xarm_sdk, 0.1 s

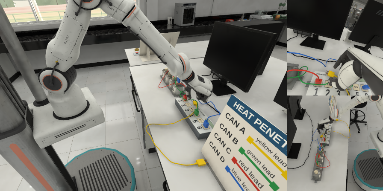R 674 -249 103, 18 26 -95, 81 -58 0, 24, tips 21 35 177, 22 98 178, 9 62 105, -14 58 93, -30 56 85. Camera 75 -687 590, 42 71 -56, 85 -53 -4
arm.set_servo_cartesian([673.6, -249.2, 102.7, -179.7, -18.4, 54.2])
arm.set_gripper_position(150)
arm.move_thumb(21.4, 34.6, 176.7)
arm.move_index(21.6, 97.7, 178.0)
arm.move_middle(9.2, 62.3, 105.4)
arm.move_ring(-14.1, 57.6, 93.4)
arm.move_little(-30.4, 55.5, 84.6)

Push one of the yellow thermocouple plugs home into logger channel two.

arm.set_servo_cartesian([673.0, -249.0, 102.0, -179.7, -18.4, 54.2])
arm.move_thumb(21.5, 34.6, 176.7)
arm.move_index(21.6, 98.1, 178.0)
arm.move_middle(9.1, 62.2, 105.4)
arm.move_ring(-14.2, 57.5, 93.4)
arm.move_little(-29.6, 55.6, 84.1)
